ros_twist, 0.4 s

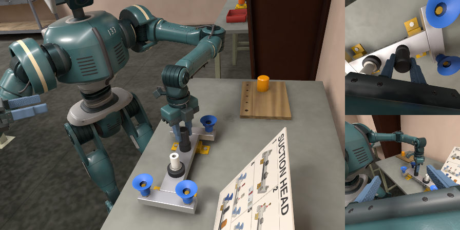R 303 -274 1187, 11 98 -18, 98 -7 20, 110. L 457 54 961, 0 0 -100, 6 100 0, 33. Base. Camera 984 -350 1500, -67 48 -57, 64 75 -13

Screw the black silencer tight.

right_twist: {linear: {x: 0.000, y: 0.000, z: 0.000}, angular: {x: 0.00, y: 0.00, z: 0.00}}
right_gripper: {position: 0.110}
left_twist: {linear: {x: 0.001, y: 0.001, z: 0.002}, angular: {x: 0.01, y: 0.02, z: -1.96}}
left_gripper: {position: 0.024}
cmd_vel: {linear: {x: 0.000, y: 0.000}, angular: {z: 0.000}}
